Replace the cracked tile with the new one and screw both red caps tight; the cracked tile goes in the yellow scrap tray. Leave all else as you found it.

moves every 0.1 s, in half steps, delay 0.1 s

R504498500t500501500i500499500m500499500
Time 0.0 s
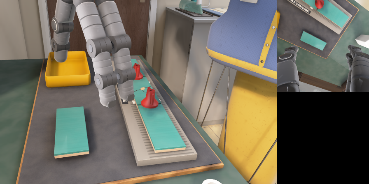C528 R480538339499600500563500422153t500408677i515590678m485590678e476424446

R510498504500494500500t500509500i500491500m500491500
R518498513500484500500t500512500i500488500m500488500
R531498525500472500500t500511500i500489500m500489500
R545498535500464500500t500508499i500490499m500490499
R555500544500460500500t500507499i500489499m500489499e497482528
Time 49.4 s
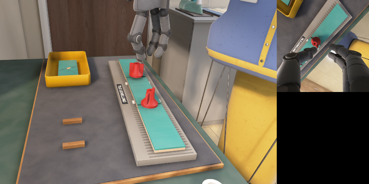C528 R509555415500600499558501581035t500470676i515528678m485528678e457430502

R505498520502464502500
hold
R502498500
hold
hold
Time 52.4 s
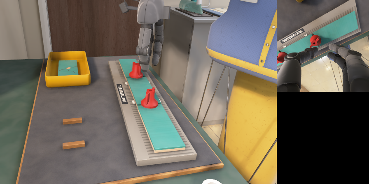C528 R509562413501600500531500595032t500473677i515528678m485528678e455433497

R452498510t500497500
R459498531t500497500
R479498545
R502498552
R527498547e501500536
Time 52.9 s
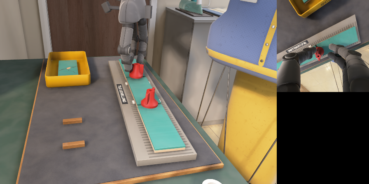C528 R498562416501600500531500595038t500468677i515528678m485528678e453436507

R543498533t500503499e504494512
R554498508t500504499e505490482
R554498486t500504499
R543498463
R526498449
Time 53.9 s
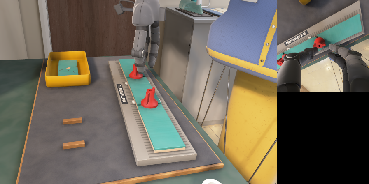C528 R505562411501600501531499595033t500473676i515528678m485528678e455433497

R467498537
R488498550
R512498550e500502548
R535498541t500503499
R549498524t500504499
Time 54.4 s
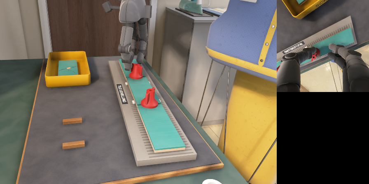C528 R499562420501600500531500595039t500467678i515528678m485528678e453436510

R556498498t500505499
R553498476t500503499
R535498457
R514498446e504496450
R488498450e501500470
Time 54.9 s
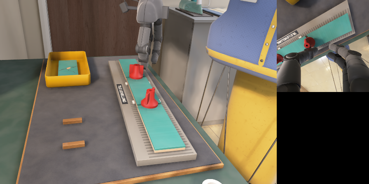C528 R510562418500600500531500595032t500473676i515528678m485528678e455434501

R467500461t500497501e496508492
R455500483
R450498504t500496502
R459498529t500497501
R481498537
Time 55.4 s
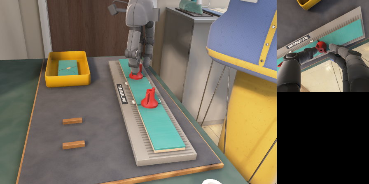C528 R501563411501600500531499595035t500471677i515528678m485528678e454435500

R506496500
R525494457i500495500m500495500e506490450
R523498453i500494500m500494500
Ri500494500m500494500
R502500502t500501500i500494500m500494500
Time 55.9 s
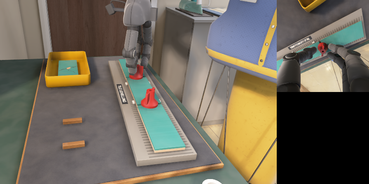C528 R502562409501600500531499595033t500469677i515525678m485524678e455434497

Ri500494500m500494500
Ri500494500m500494500
Ri500494500m500494500
Ri500494500m500494500
Ri500494500m500494500
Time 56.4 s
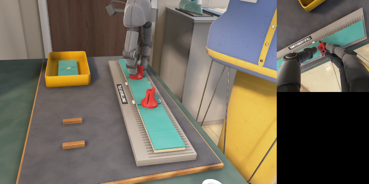C528 R502563409501600500531500595024t500470677i515516678m485516679e454434497

Rt500501499i500498499m500498499
Rt500509497i500493497m500494497
Rt500519494i500486494m500487494
Rt500526489i500479490m500480490
R502496496t500522491i500479490m500479490
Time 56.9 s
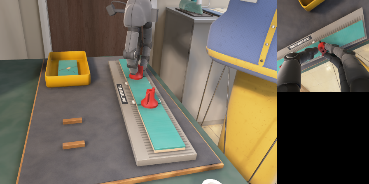C528 R502563409501600500531499595012t500478674i515513678m485512678e454435497

R502496496500502500500t500520491i500477489m500478490
R502494496500506500500
R502496496498516502500
R502496496498526502500i500478490
R500496496500546500500
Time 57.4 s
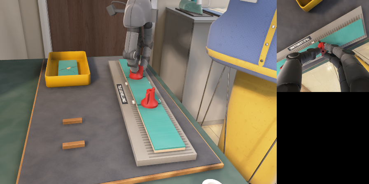C528 R502563409501600500536499593007t500482673i515511678m485510677e454435497

R500496496500568500500e498506506
R500496498500584502500
R500496498500596502500
R500496498500600500500e494512510
R500496498500602500500
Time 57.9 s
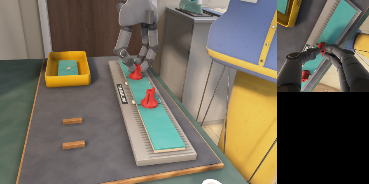C528 R502563409501600500583499556007t500482674i515511678m485510678e453437497

R500496500500594502500
R500496500502580502500e494510506
R500496500502570500500
R500496500500564500500e498504508
R500496500500562502500
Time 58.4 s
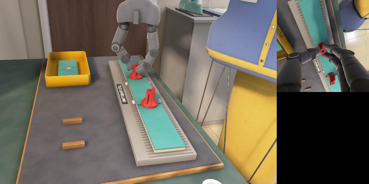C528 R502563409501600500598499481007t500481674i515511678m485510678e452439498

R500496502502562502500
R500496502502562500500
R500496502500562500500i500481491m500476489e498508508
R500496502500558502500
R500496500502544502500i500484492m500473487
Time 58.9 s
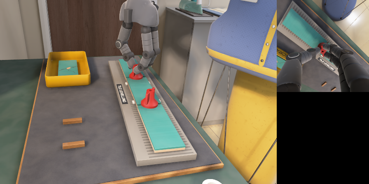C528 R502563409501600499574499433007t500482674i515507677m485513678e452440499

R502498500500480500500
R502498500i500488493m500472486
hold
Rt500521491i500485493m500475488
hold
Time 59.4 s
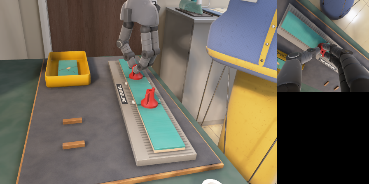C528 R502563410501600499574498432006t500481674i515507677m485512678e451441499

R504498500500500500500
hold
R502498500
hold
Rt500513494i500491496m500485493
Rt500502499i500498499m500497499
Rt500499500i500501500m500501500
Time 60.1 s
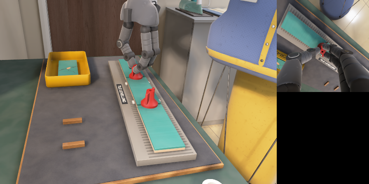C528 R502563409501600499574498432006t500481674i515507677m485512678e451441499

Rt500498500i500502500m500502500
Rt500498500i500502500m500502500
hold
R502492498t500493500i500509500m500508499
R502474498t500483501i500526500m500519499
R502450500t500477502i500528501m500525500
R504424500t500483502i500523501e519460525
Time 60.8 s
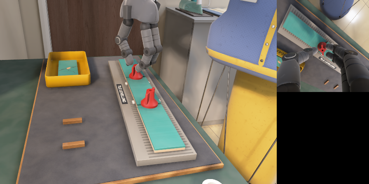C528 R502560409501600499574498432035t500467675i515524677m485525678e452440500

R504410500t500493501e525450529
R504406498502500500500t500501500e535434529
R502420498e541430525
R502438498t500502500e531446519
R502462498e514476514
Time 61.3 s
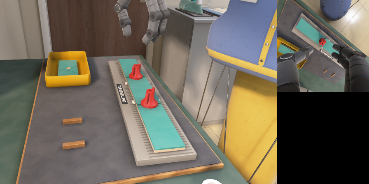C528 R502539409501600499574499432061t500457676i515540678m485540678e460424506

R502484500
R502496500
hold
hold
hold
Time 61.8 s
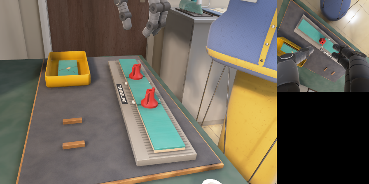C528 R502536409501600499574499432060t500458676i515540678m485540678e462421508

hold
hold
hold
hold
hold
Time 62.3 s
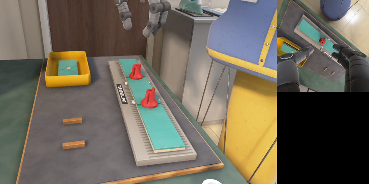C528 R502536409501600500574499432060t500458676i515540678m485540678e462421508

hold
hold
hold
hold
hold
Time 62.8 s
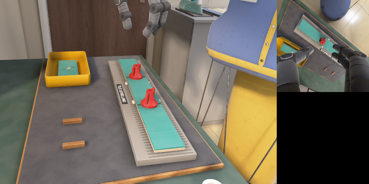C528 R502536409501600500574499432060t500458676i515540678m485540678e462421508

done
